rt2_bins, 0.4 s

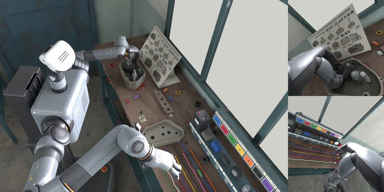R 517 -299 450, 0 0 -100, 100 0 0, 96, tips 17 -13 122, 29 106 123, 6 107 125, -18 107 121. L 315 610 188, 0 0 -100, -65 -76 -1, 36, tips 16 -16 124, 25 -69 125, 6 -69 125, -14 -42 56. Base. Camera 451 -707 1303, -2 66 -75, 99 9 5

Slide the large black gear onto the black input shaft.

0 128 128 128 128 128 128 0 128 128 128 128 128 128 128 128 128 128 128 128 124 135 125 128 128 128 198 129 128 127 128 128 128 128 128 128 128 128 128 128 128 128
